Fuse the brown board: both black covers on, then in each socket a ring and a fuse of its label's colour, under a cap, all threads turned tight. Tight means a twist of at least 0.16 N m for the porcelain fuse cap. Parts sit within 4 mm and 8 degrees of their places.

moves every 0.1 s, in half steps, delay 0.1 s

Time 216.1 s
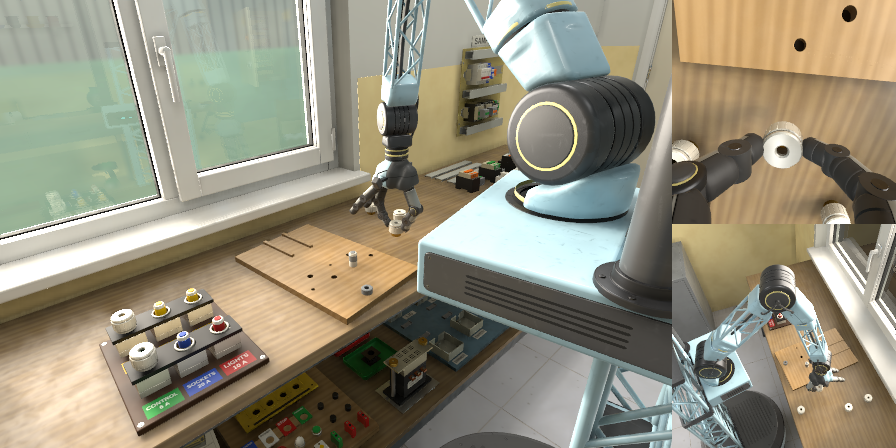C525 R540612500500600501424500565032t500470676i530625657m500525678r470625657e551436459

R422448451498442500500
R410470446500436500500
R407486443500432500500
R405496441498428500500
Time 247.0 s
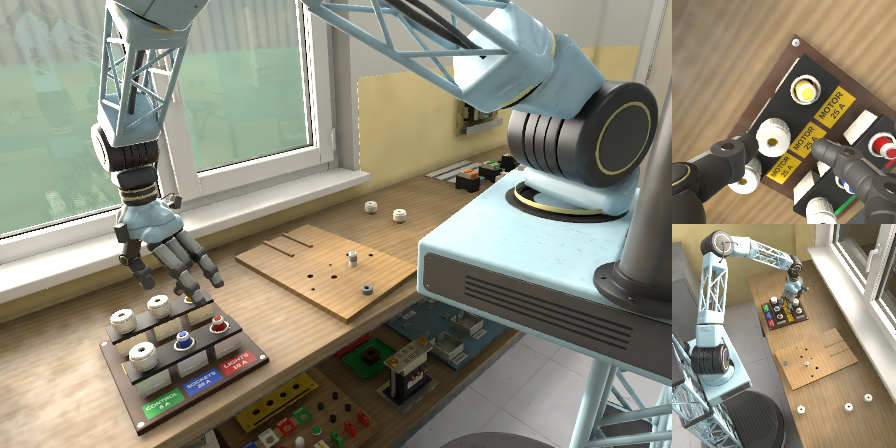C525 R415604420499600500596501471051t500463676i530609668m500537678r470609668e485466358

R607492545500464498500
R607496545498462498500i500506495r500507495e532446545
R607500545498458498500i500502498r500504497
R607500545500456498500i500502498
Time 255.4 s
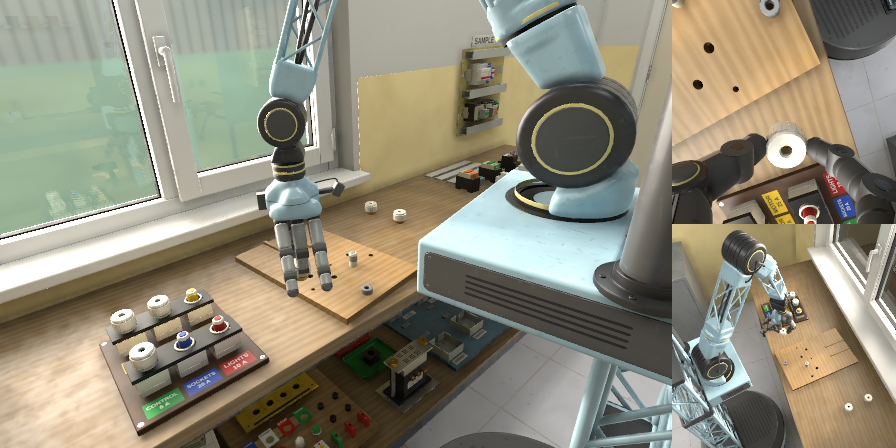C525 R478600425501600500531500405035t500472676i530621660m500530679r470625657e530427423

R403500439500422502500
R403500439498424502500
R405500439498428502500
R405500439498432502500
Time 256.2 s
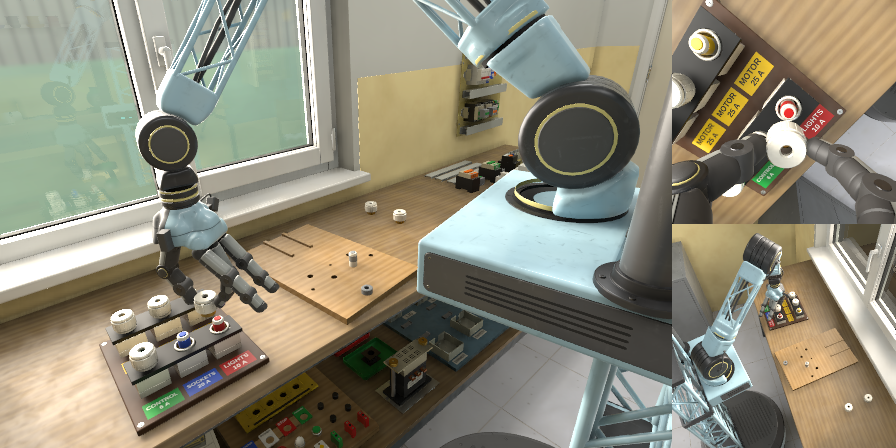C525 R435600397501600500599499483035t500472676i530621660m500530679r470625657e506446429

R453504472500476502500
R478502485500490502500
hold
R502500500500500502500
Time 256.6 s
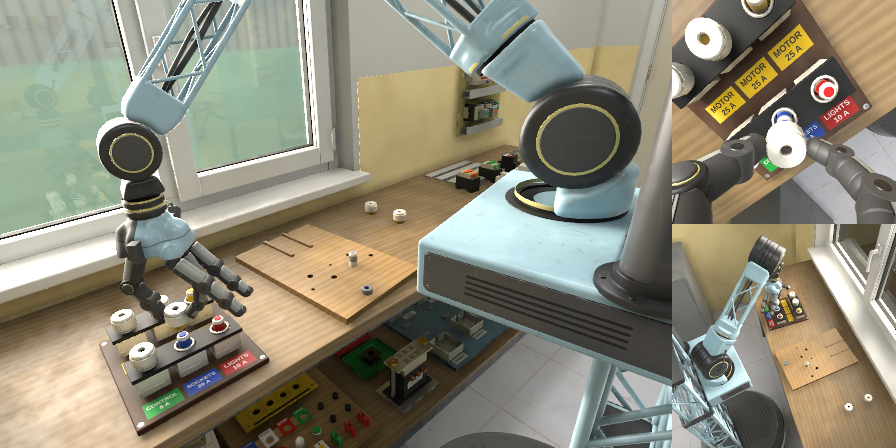C525 R428601393501600500600499495035t500472676i530621660m500530679r470625657e502450429

hold
R500502500
R498512502501500496500
R497524504501500492500
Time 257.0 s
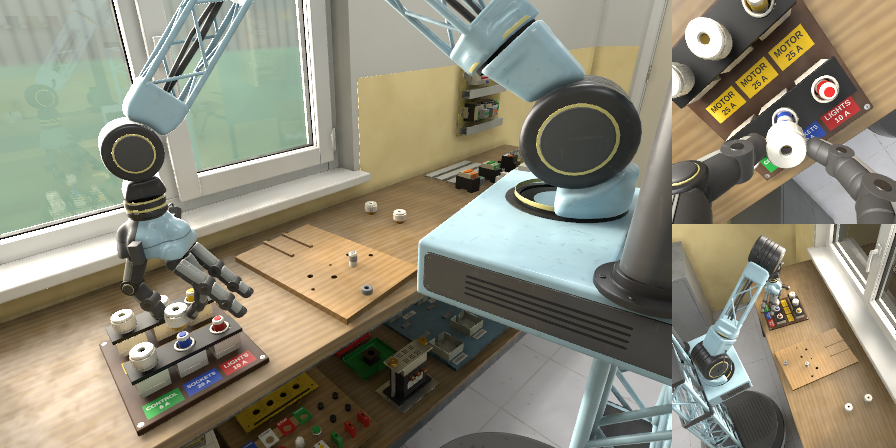C525 R429601393500600500600500495035t500472676i530621660m500530679r470625657e502450428

R498536502e474526497
R498540502e476524495
R500534500500500500500e482520496
R502524500e488514498
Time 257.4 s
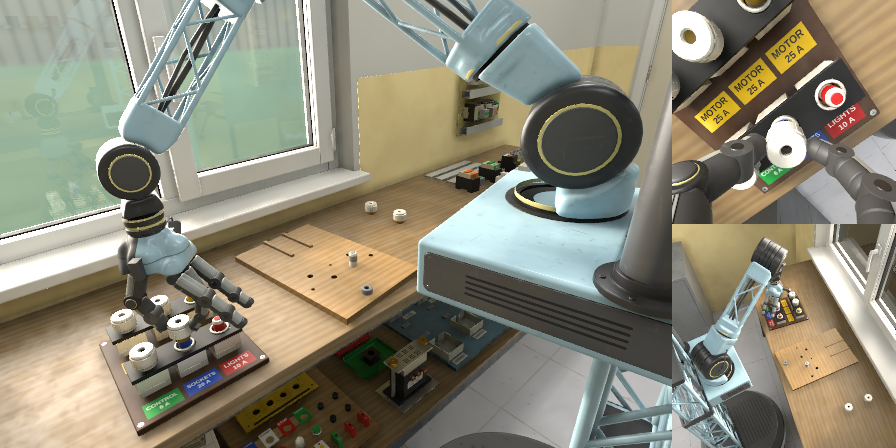C525 R428609394504600501600496495035t500472676i530621660m500530679r470625657e497455428

R502512500e494506499
Re498500500
hold
hold
R502500502499528504500
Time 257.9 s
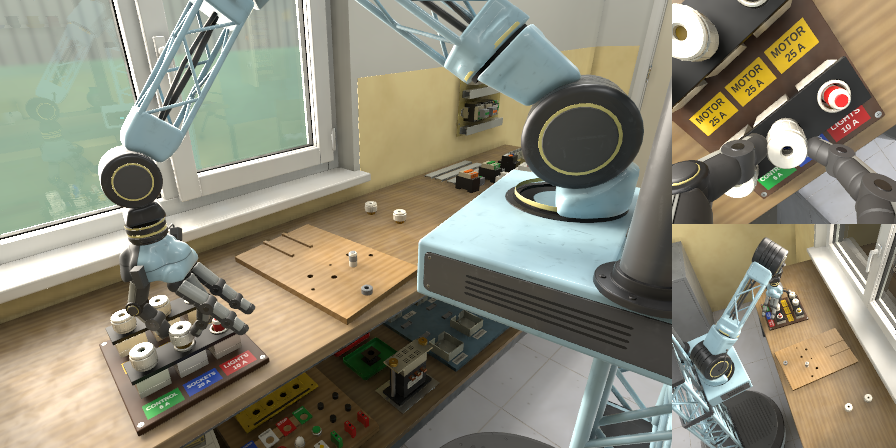C525 R428611393504600500600496495034t500473676i530621660m500530679r470625657e495457428

R504500501501558508500
R504500501501582506500
R502502498502596502500
R502502498500604500500
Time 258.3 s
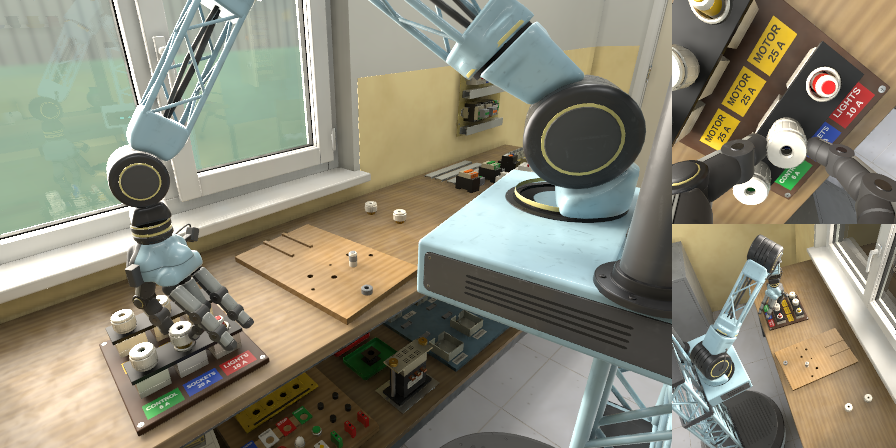C525 R428611393500600500591500459034t500473676i530621660m500530679r470625657e496453423

R502502498500606500500
R501502496502608500500
R499502496502608498500e495488431
R499502494500606498500
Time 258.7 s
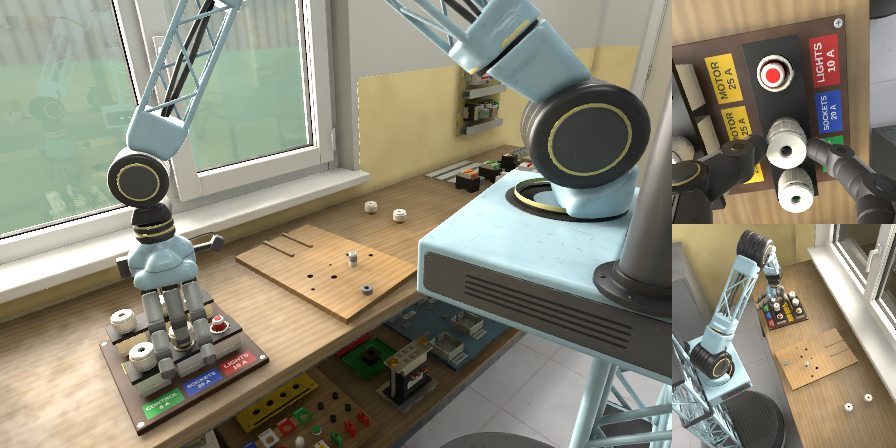C525 R429611394500600500536500407034t500473676i530621660m500530679r470625657e496450411

R497502494500606500500
R497502496502606500500t500499500i500501499m500493499
R495502495502608500500t500498500m500489498
R495502495502608500500t500498500m500485496
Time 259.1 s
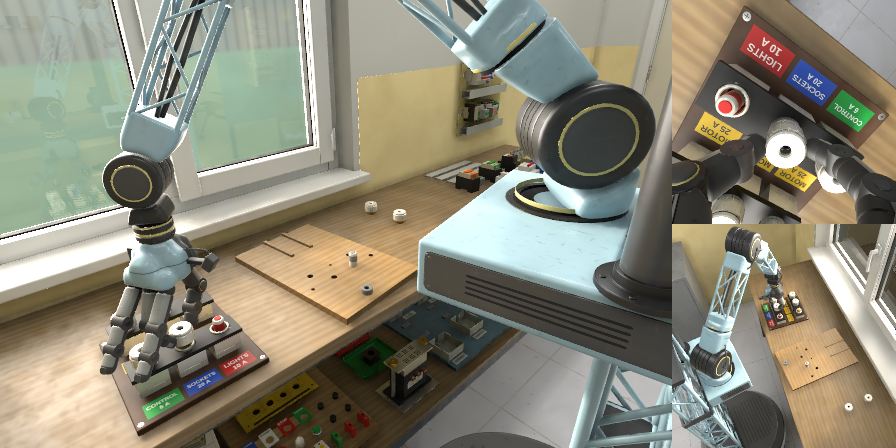C525 R429611393500600500458500409035t500471676i530621661m500529679r470625657e495448399

R496502497502606500500t500502500m500485496
R498502500500606500500t500507499m500485495e496504439
R500502500500608500500t500512498m500486495
R500502500500608500500
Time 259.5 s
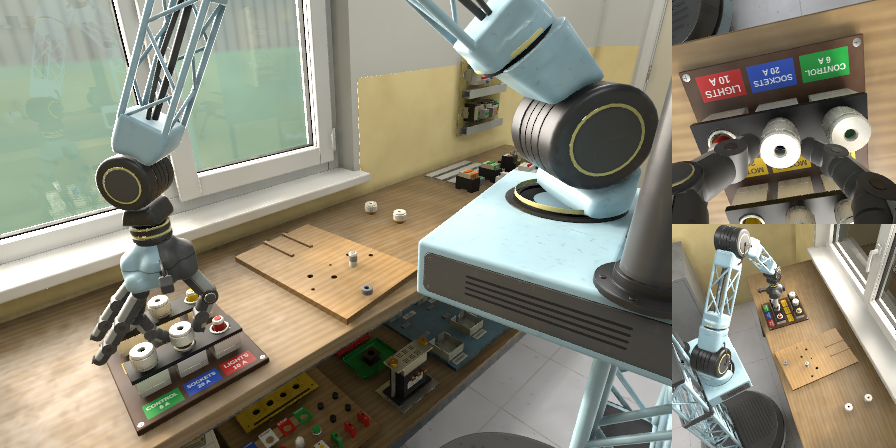C525 R428611393500600500406500467035t500466677i530619662m500524678r470625657e495448386

R500502500502606500500
R498502500502606500500t500508498i500501499m500500499
R498502498502606500500t500511497
R498502500500606502500t500514496
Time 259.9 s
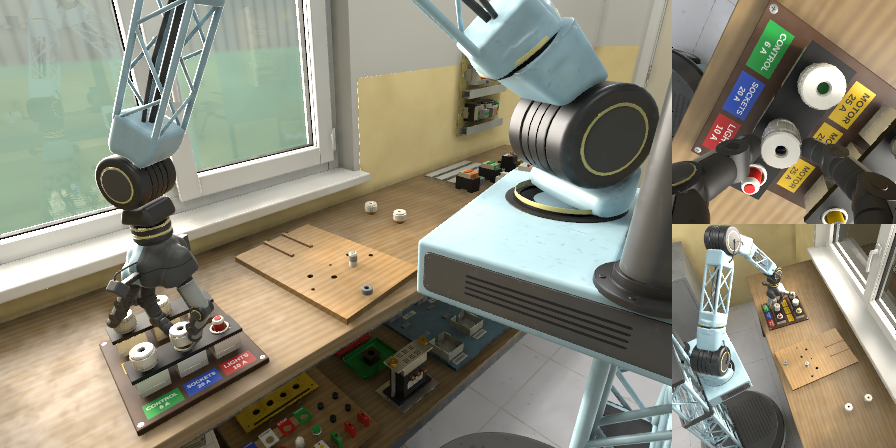C525 R429612393501600500411501545035t500467677i530619662m500525678r470625657e494450375

R498502502500606502500t500517496m500497499
R498502502502606500500t500517495m500494499e498520437
R497502504502604500500t500517495m500491499
R497500504502602500500
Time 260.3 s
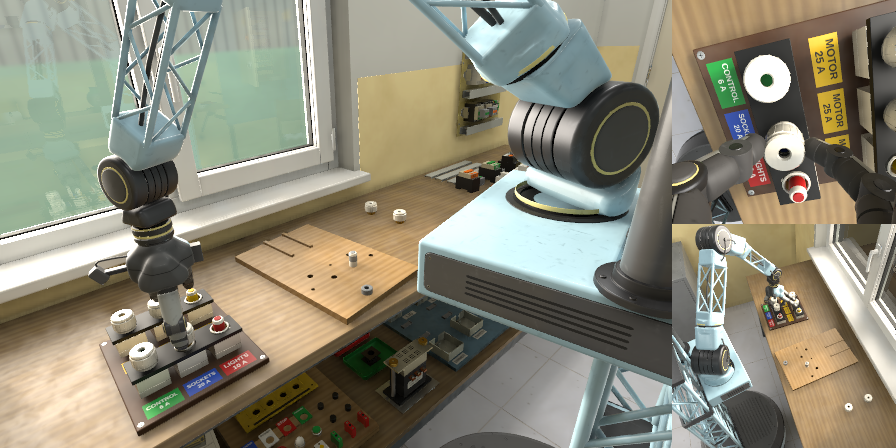C525 R429612392500600499469501595033t500472676i530617664m500528678r470625657e494452363

R499500506500602500500t500498500i500501499m500492499e498526443
R499502504500600500500t500496500m500488497
R501502504500598500500t500496500m500485496
R500502502500596500500m500484495
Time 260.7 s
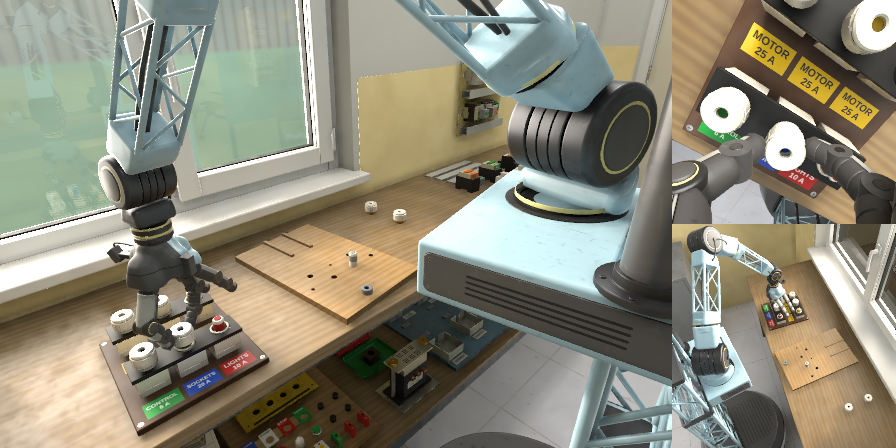C525 R429612393500600500543500590035t500470676i530615665m500528679r470625657e494457351

R500502498500594500500t500502500m500484495
R501502494500592500500t500506499e501532448
R501500494500592500500t500505500i500501499m500499500
R499500492500590500500t500507499m500498499
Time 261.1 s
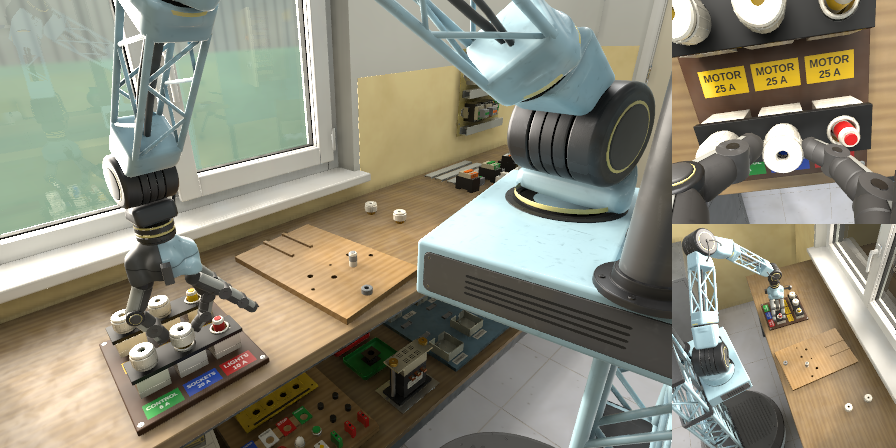C525 R429612394500600500592500540034t500468676i530614666m500526678r470625657e494463341

R499502492500578500500t500509499m500496499
R499502494500560500500t500509498m500491497
R500502498500534500500m500486496
Rt500506498m500484496
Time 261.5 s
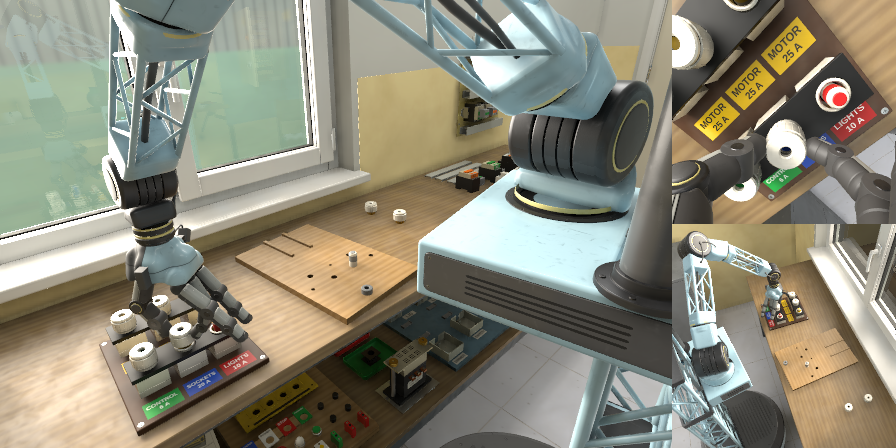C525 R429612393499600500599501483034t500473676i530611668m500530679r470625657e494468333

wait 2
Rt500499500i500501499m500497500
R500502498t500501500i500501500m500501500
Rt500501500
Rt500500499i500502499m500501500
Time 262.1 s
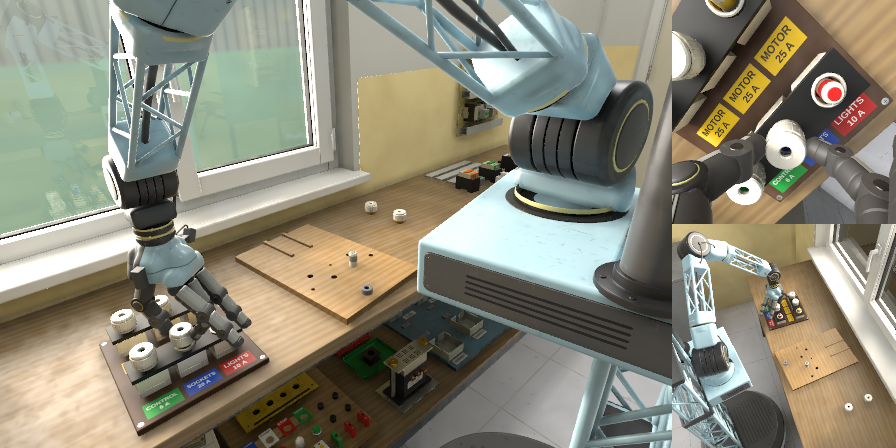C525 R429612393499600500598501478035t500471676i530610669m500530679r470625657e495468333

R500500500t500499500
R502496500500498498500t500498500i500498501m500501500
R502492500t500495500i500499501m500504499
R500490500t500492500i500507495m500506499
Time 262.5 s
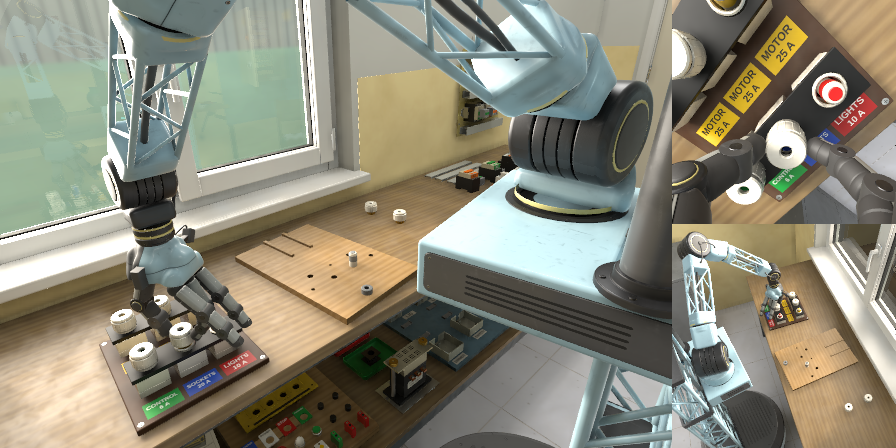C525 R429612393500600500598500479037t500471676i530611668m500531679r470625657e495468333

R500490500t500494500i500511492m500503499
R500490500
R502490500i500506495m500499500e504496497
R502490502500496500500i500505495m500499500e504496499
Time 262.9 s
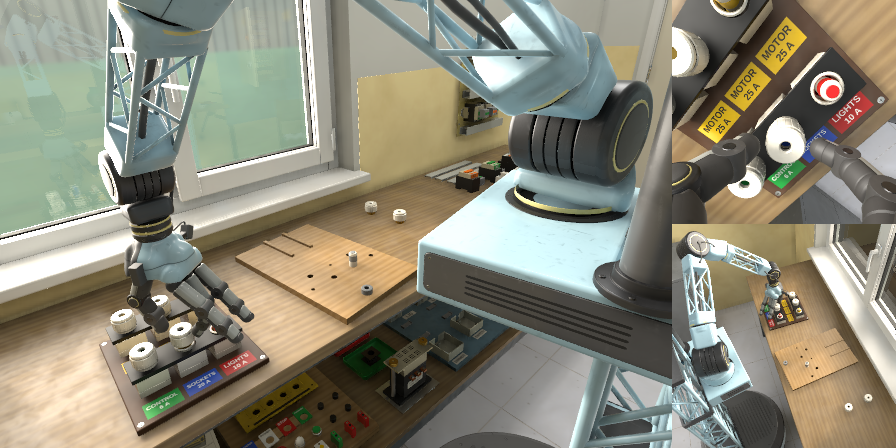C525 R429610393500600500598500479048t500464676i530619662m500535678r470625657e495467333

R500494502500474500500i500504496e503490510
R500498502500448500500
R500498502500426500500e500476532
R500498500498414500500i500501499
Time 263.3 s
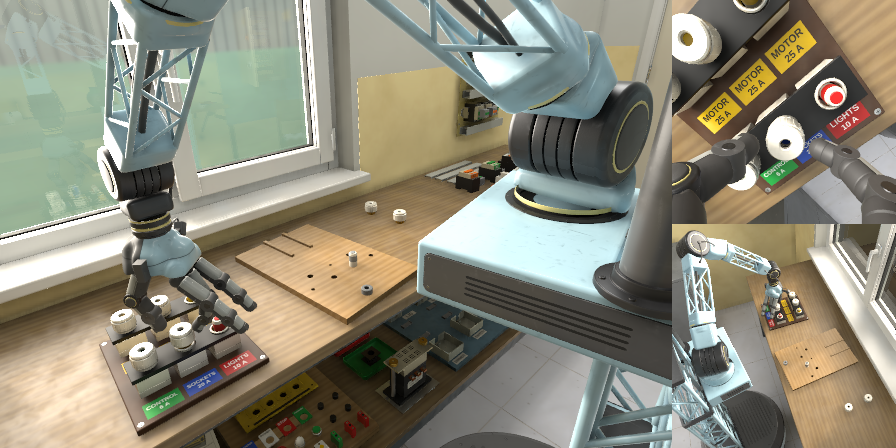C525 R429608393500600501600500498047t500464676i530623658m500535678r470625657e496465335

R500500500498408500500
R498500500500406500500e500472542
R500498500500404500500
R500498500500404500500
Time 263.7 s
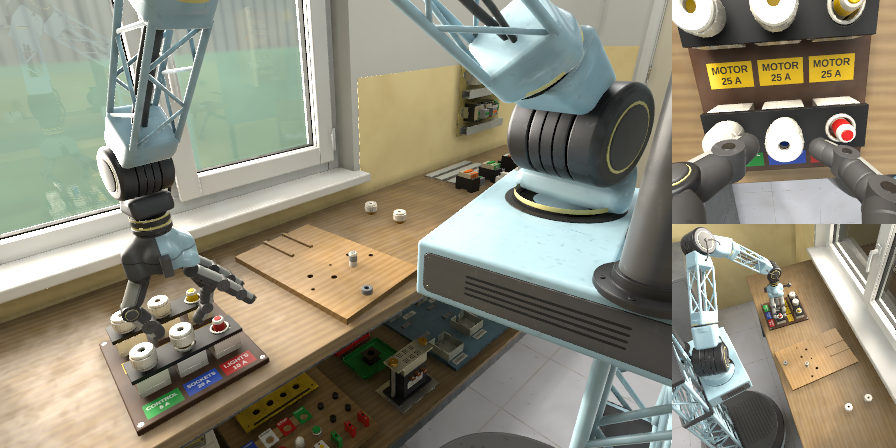C525 R429608393500600500573500568047t500464676i530624657m500535678r470625657e496457347

R500500502498402500500e500476548
R500500500498400500500
R500500498500400500500
R500498500500400502500
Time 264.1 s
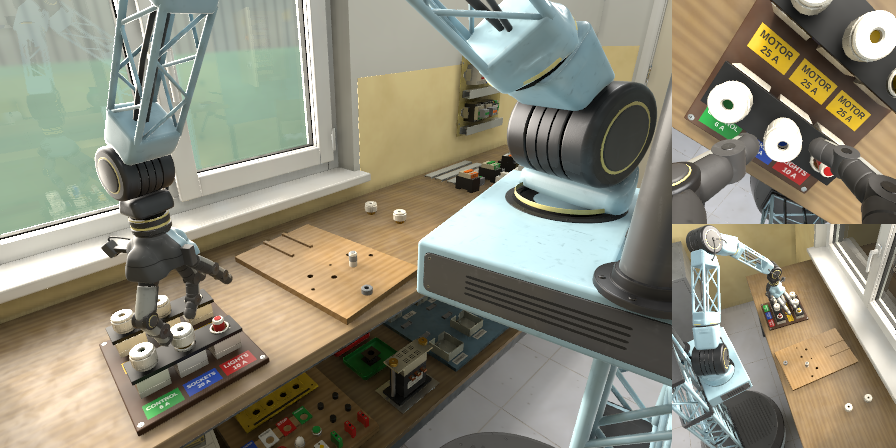C525 R429608393500600500518500598047t500464676i530624657m500535678r470625657e496454355

R500498500498398500500
R500498500498396500500
R500500500500396500500
R500498498500394500500e502488547
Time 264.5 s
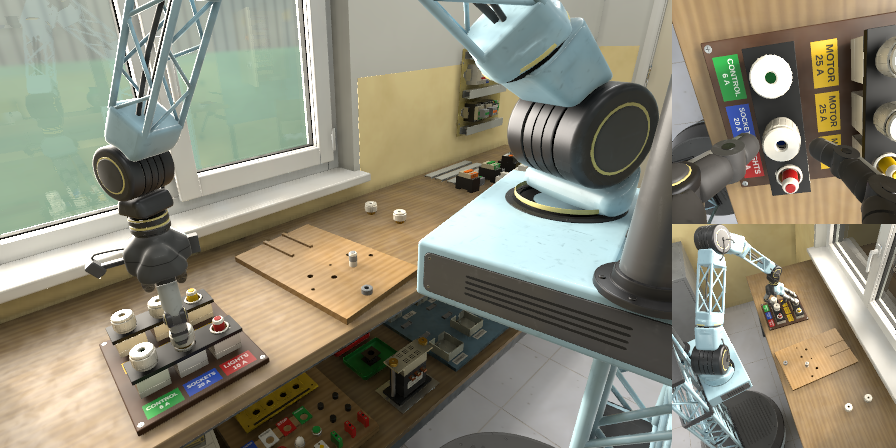C525 R428608393500600500444500583047t500464676i530624657m500535678r470625657e496449367

R500498498498392500500
R502500500498392500500
R502500502500392500500
R500498500500392500500
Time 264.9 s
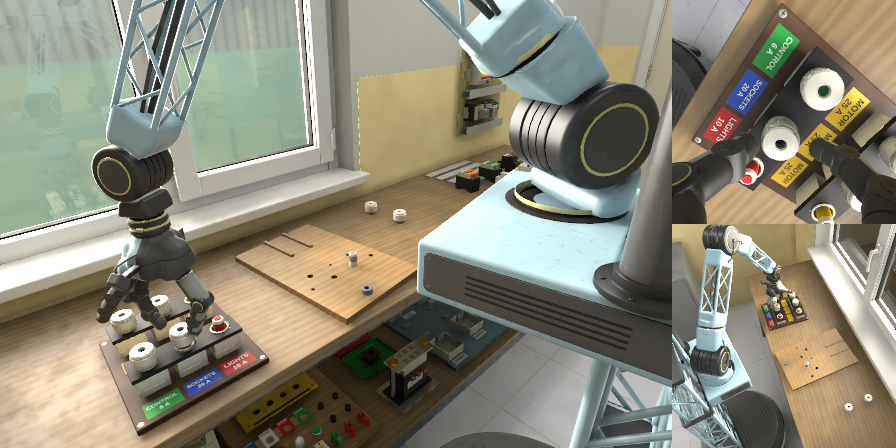C525 R428608393500600500402500517047t500464676i530624657m500535678r470625657e496447378

R500498498498392500500
R502500500498390500500e501498555
R502500502498390500500
R500500498498392500500
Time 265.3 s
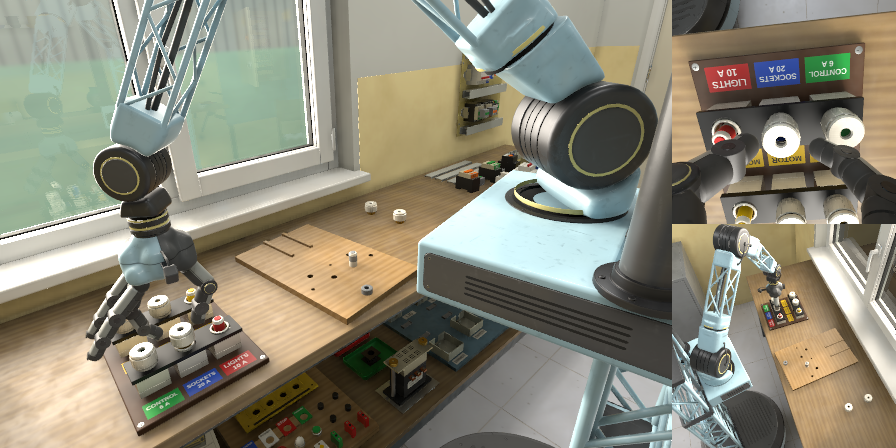C525 R428608393500600500420500440047t500464676i530624657m500535678r470625657e497446390

R500500500500392500500
R502500502500392502500
R502498500498392500500
R502498502498392500500e503508555
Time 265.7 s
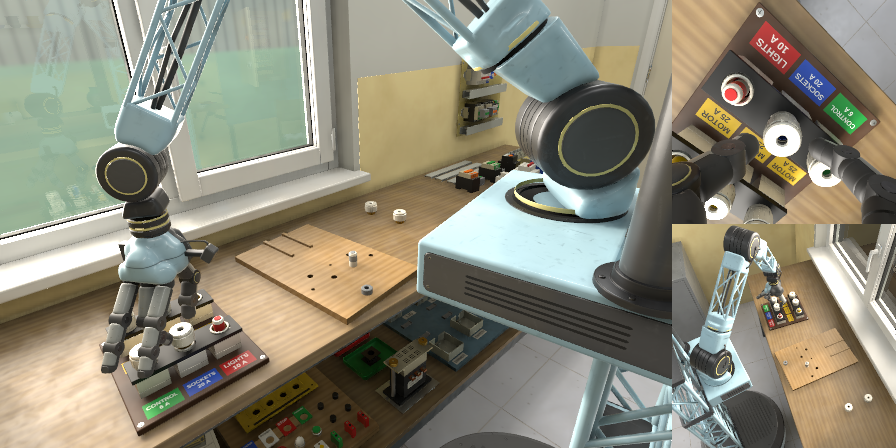C525 R428608393500600501489501401047t500464676i530624657m500535678r470625657e497446402

R500500502498394500500
R502500498498396500500
R500500500500396502500
R502504502500396502500
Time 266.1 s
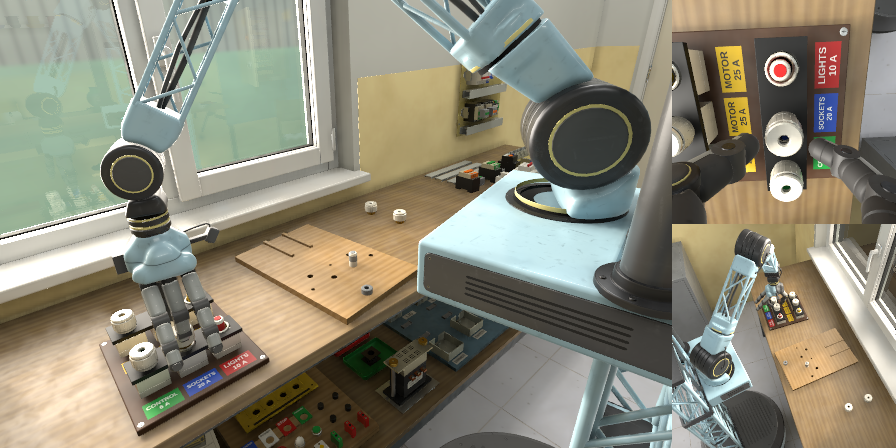C525 R429608393500600500564500423047t500464676i530624657m500535678r470625657e498449414

R500510500498396500500
R500516502498406500500e494526548
R500516502500426500500e494522533
R502512498500452500500e495516522
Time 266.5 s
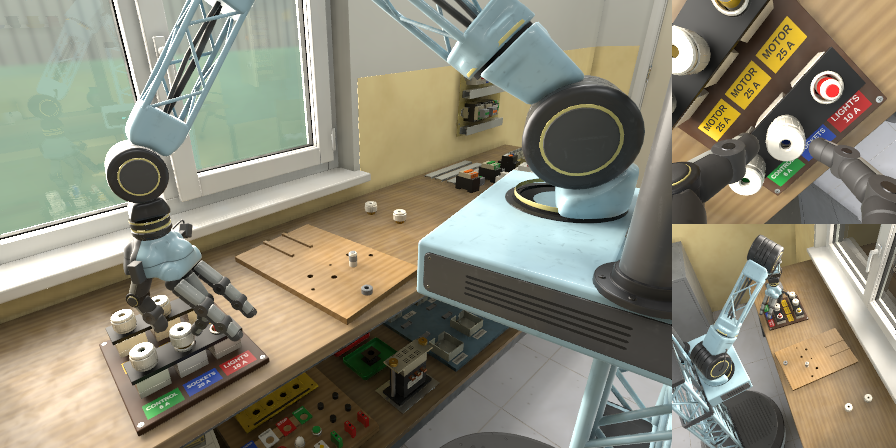C525 R428610393500600500599500488047t500464676i530624657m500535678r470625657e497453425

R500506500500478500500
hold
hold
Rt500509500m500492500
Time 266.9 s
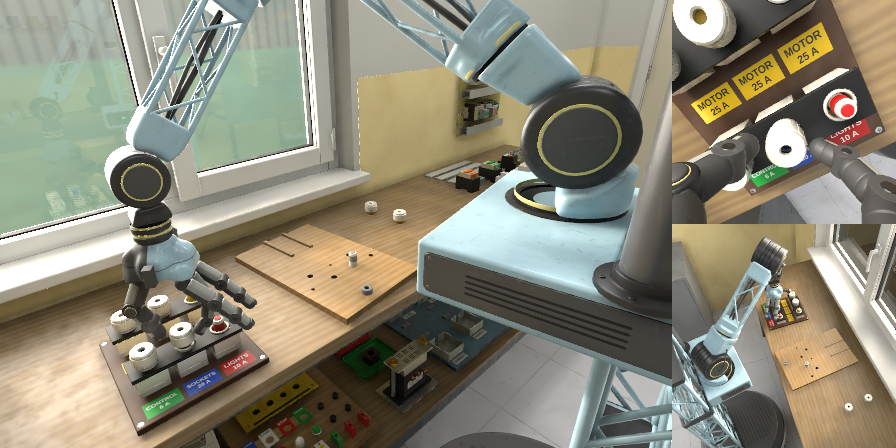C525 R428611393500600500599500510047t500464676i530624657m500535678r470625657e496456428

Rm500487499
Rm500484496
R500500500m500484495
Rt500504499m500484495
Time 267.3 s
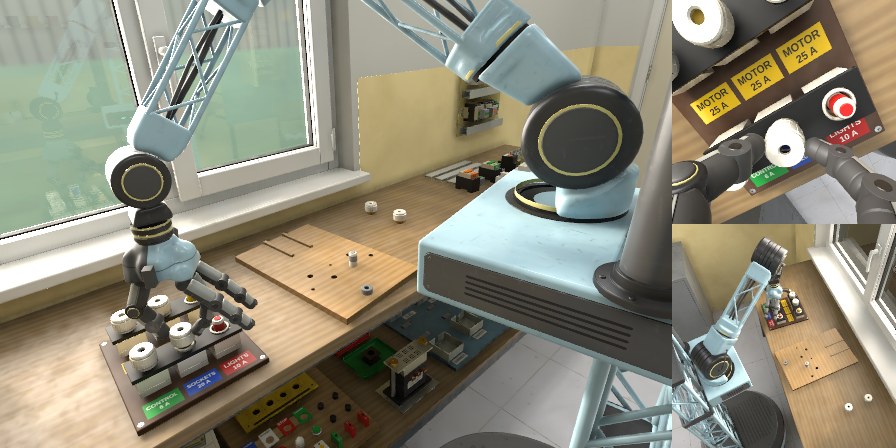C525 R429611393500600500600500510034t500471676i530624657m500528678r470625657e497456428

Rt500507498m500484495
Rt500509498
Rt500511497
Rt500513497
Rt500514496
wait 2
R500500500500528500500
R500500500500558500500
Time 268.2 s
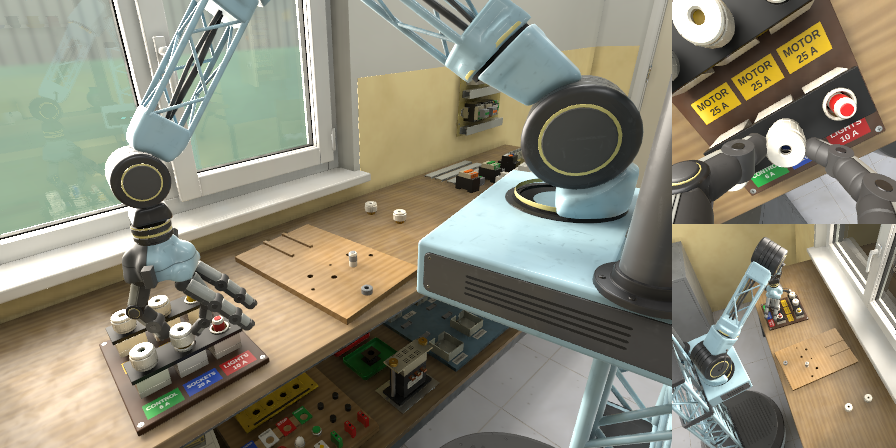C525 R429611393500600500600500510033t500473676i530624657m500529678r470625657e496456428

R500500498500582500500
R500500498500596500500
R500500498500604500500
R501500496502606500500
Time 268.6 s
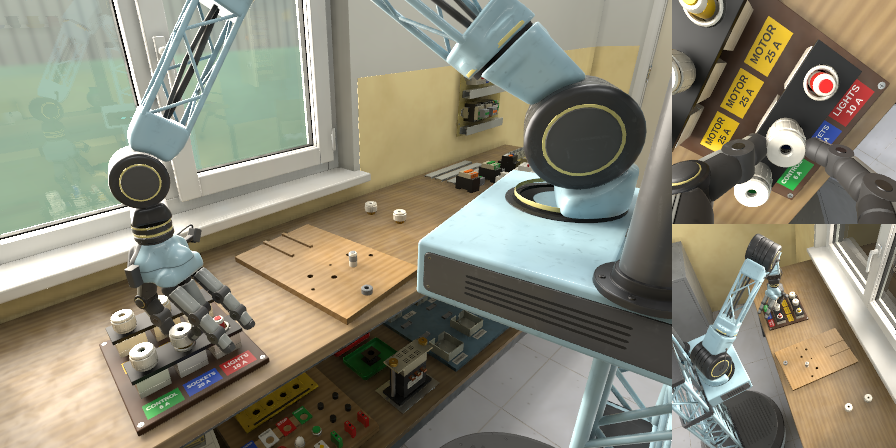C525 R429612393500600500590500455033t500473676i530624657m500529678r470625657e496453420

R499500496502606500500t500500499
R499502496500608500500
R498502498500610500500t500502499e496490437
R498500502500610500500t500506499
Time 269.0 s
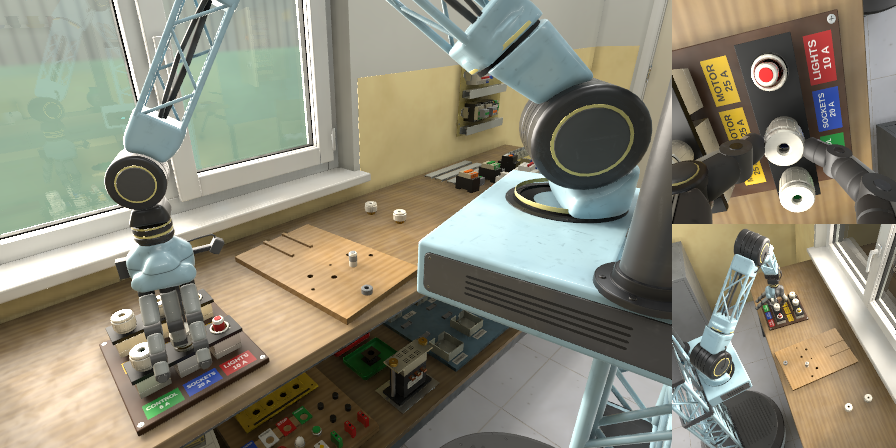C525 R429612393500600500521500402033t500469676i530624657m500525677r470625657e495449405

R498500502500610498500t500510498
R498502502500610498500t500514497
R498502502502610500500
R498502500502608500500
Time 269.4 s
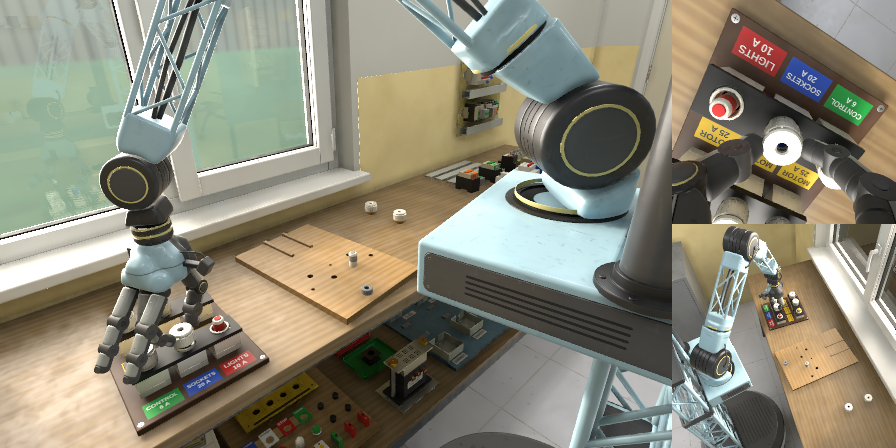C525 R429612393500600499451500413032t500470676i530624657m500525677r470625657e495448396

R498502500500608500500t500506499
R498502500500610500500t500509498e496504437
R498502500502610500500t500512497
R498502500502610500500t500516495
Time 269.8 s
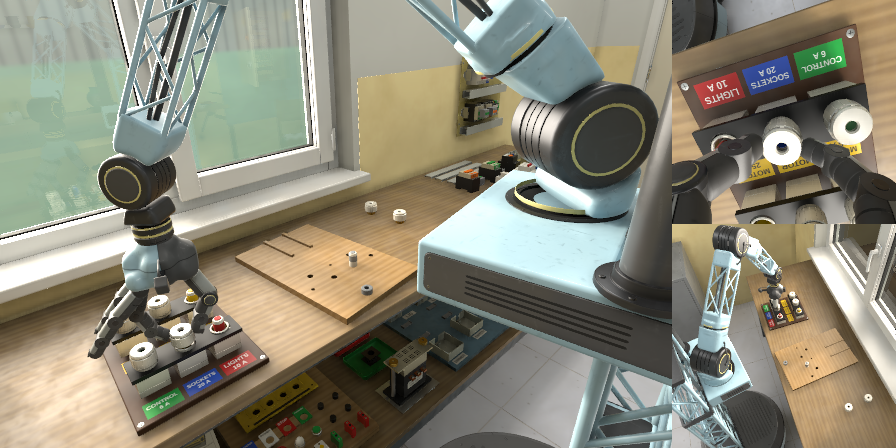C525 R429612393500600499403500476032t500469677i530624657m500524677r470625657e494448384

R498502500500608500500t500519494
R498502500500608500500t500522492
R498502500502608500500
R496502499502606500500
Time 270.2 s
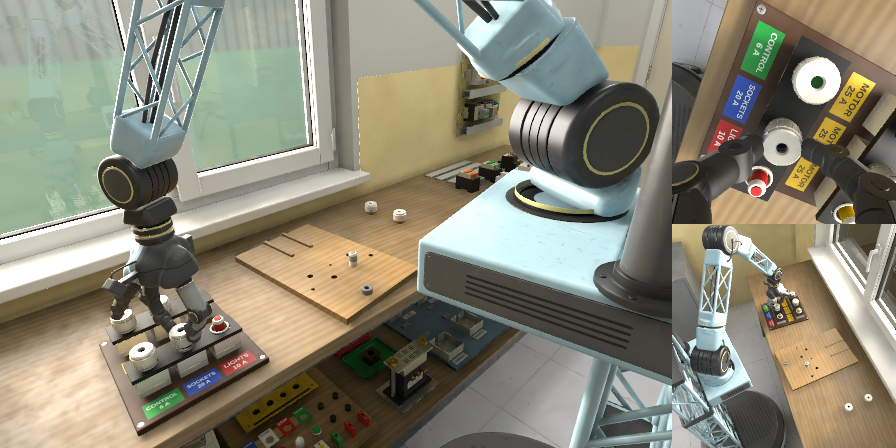C525 R429612393501600499416501555031t500470677i530624657m500525677r470625657e494450372

R496502499502604500500t500503500e500518437
R496502501502604502500t500505500
R496502501500604502500t500507499
R496502499500602500500t500510498
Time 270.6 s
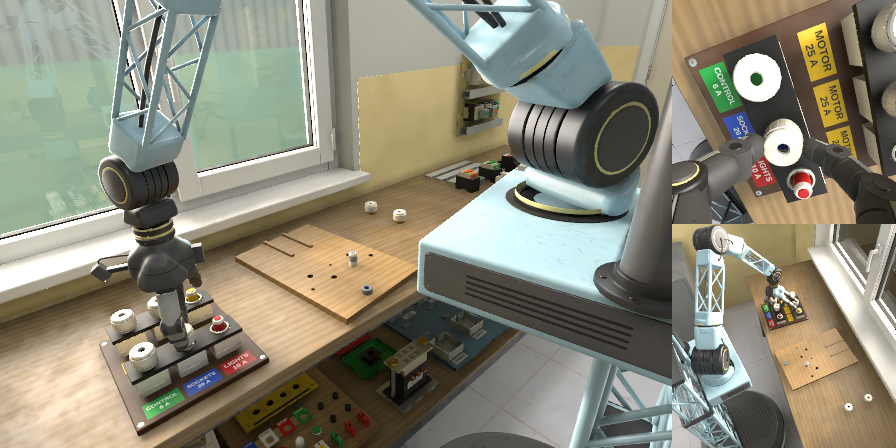C525 R429612393500600500480500598032t500470677i530624657m500525677r470625657e494453360

R496502499500598500500t500514496e498528439
R496502499502596500500t500516495
R498502500502596500500
R500502502500596500500
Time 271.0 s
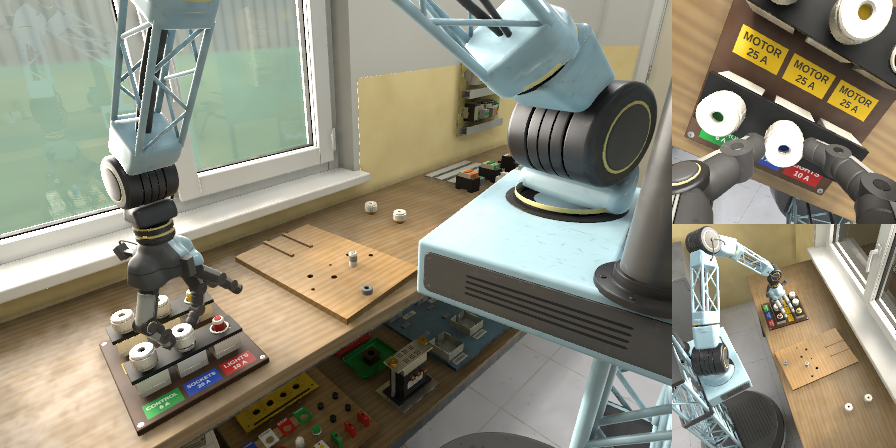C525 R429612393500600500551500586031t500472677i530624657m500526677r470625657e494458348

R500502502500594500500
R500502502500592500500e500534452
R500502500500592500500
R500502500500584500500
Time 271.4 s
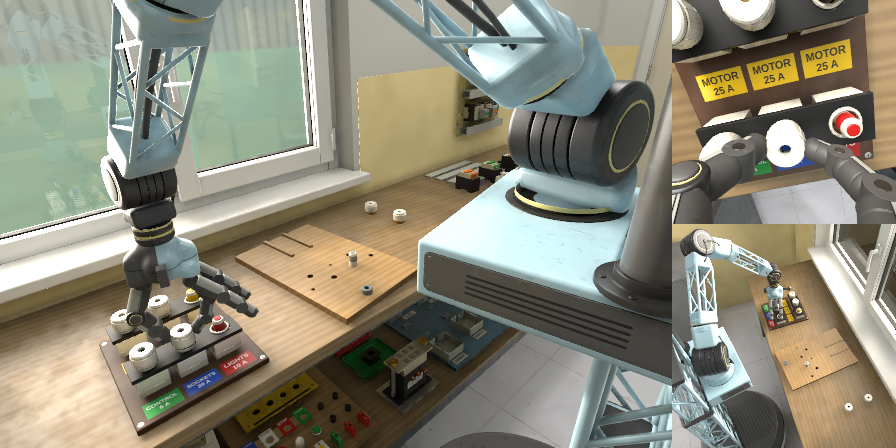C525 R429612393500600500595500532031t500473676i530624657m500528677r470625657e494465338

R500502500500570500500
R500502500500548500500
R500502498500522500500
hold
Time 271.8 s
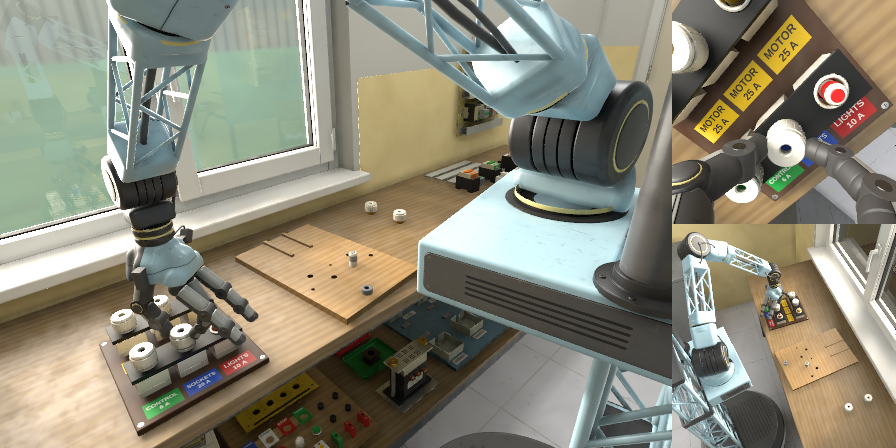C525 R429612393500600500598500480031t500474676i530624657m500528678r470625657e494470332

hold
Rt500499500m500487497
R500500500500496500500t500499500m500495499
Rm500501500
R500500500500492500500
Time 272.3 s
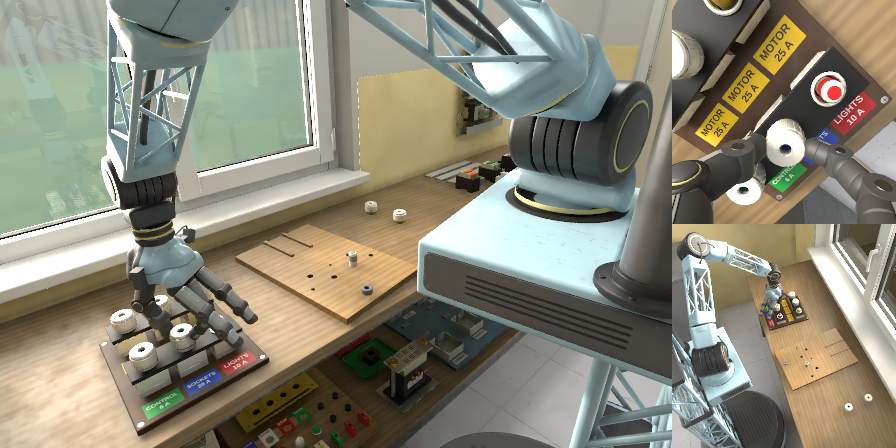C525 R429612393500600500598500478033t500472676i530624657m500528678r470625657e494470332

R500498500500472500500m500501500
R502494500500448500500t500499500e504480519
R502490502500426500500t500497500m500502500
R502490500500412500500t500492500m500506500
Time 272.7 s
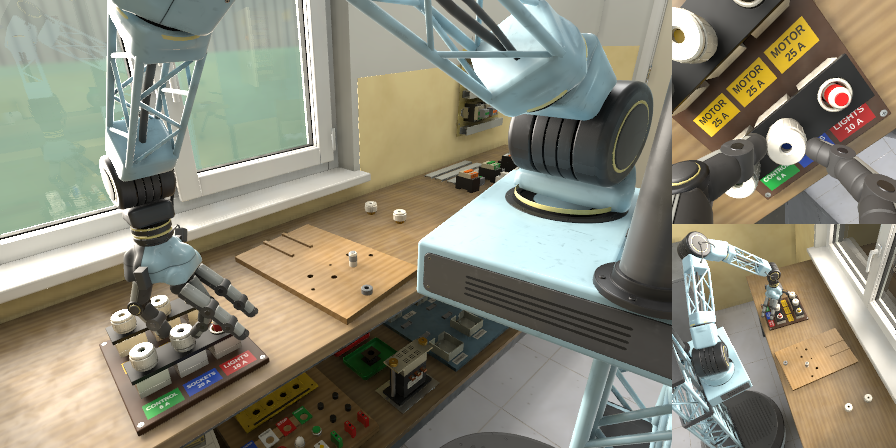C525 R429611393500600500600500498035t500472676i530624657m500531678r470625657e495467334

R500494502500406500500t500490499m500507500e501468540
R500498502500406500500t500493499m500504500
R500498500500406500500t500497499m500501500
R500498500498406500500m500498500
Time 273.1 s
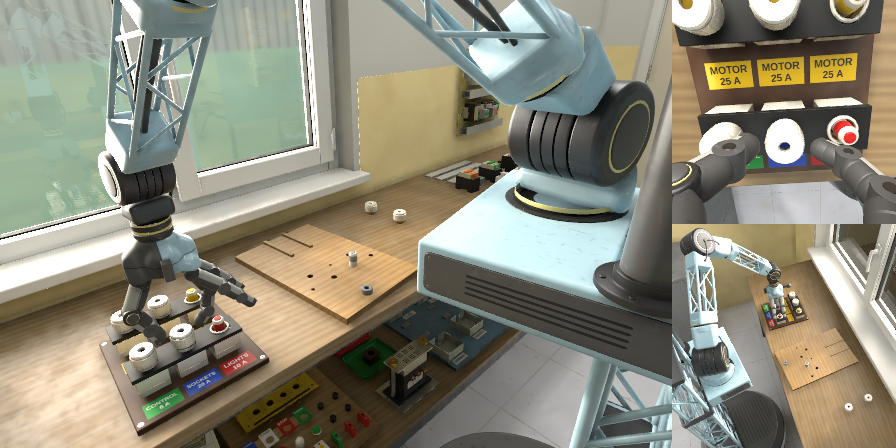C525 R429610393500600500573500568050t500463676i530624657m500536678r470625657e495459345

R500498500498404500500t500501500e500476546
R500500502500404500500m500498500
R500500500500402500500
R500500502500402500500
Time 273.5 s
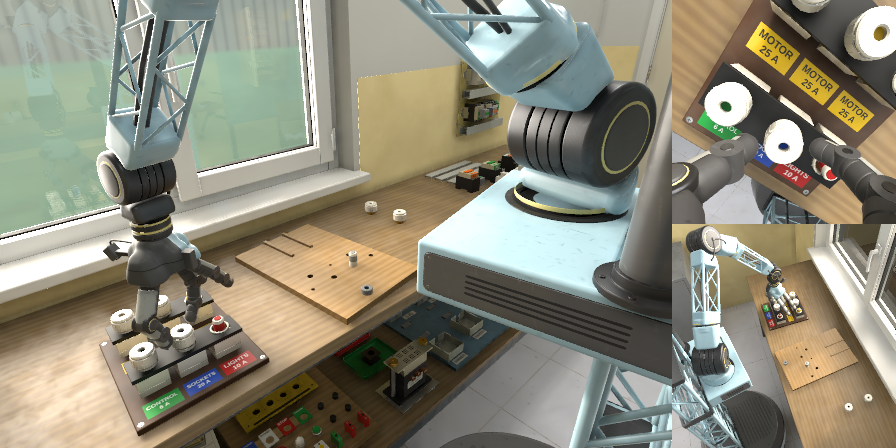C525 R429610393500600500519500598048t500463676i530624657m500535678r470625657e495455353

R500500502500400500500
R500500498498396500500
R500498498498394500500e501484555
R500498502498394500500
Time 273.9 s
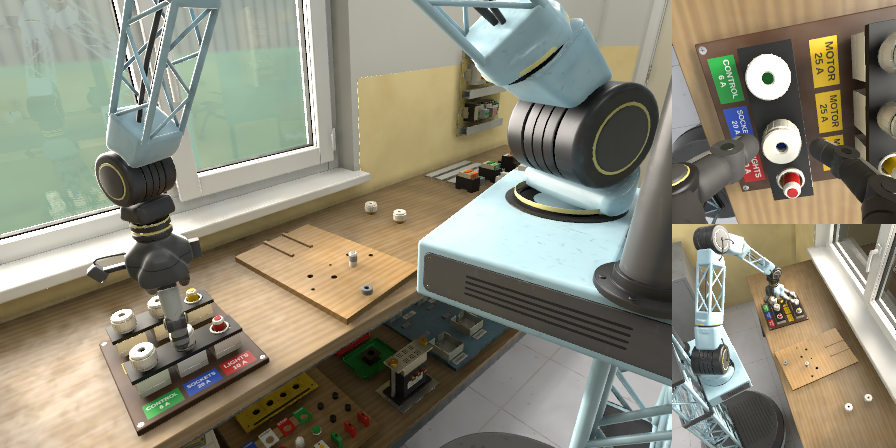C525 R428610393500600500446500584047t500464676i530624657m500534678r470625657e495451365

R502500500500394500500
R500500500500394500500
R500500498498394500500
R500500500498394500500
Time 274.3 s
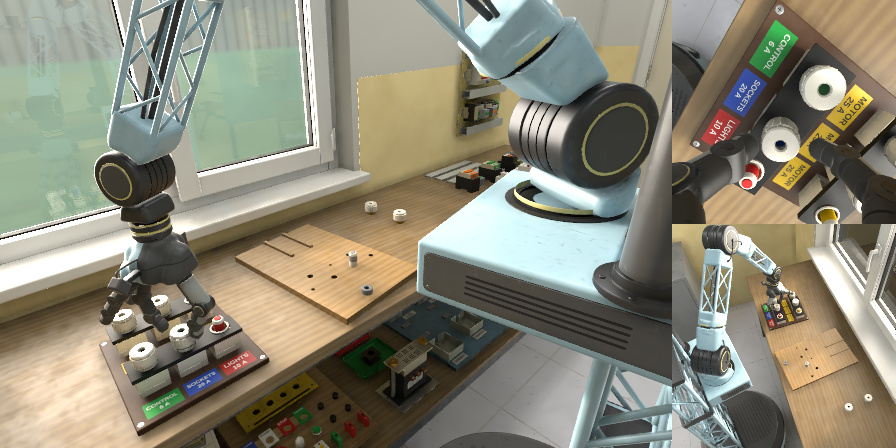C525 R428610393500600500402500521047t500464676i530624657m500534678r470625657e495448376

R500500502500394500500
R502498500500394500500e502496549
R502498498498394500500
R502500500498394500500
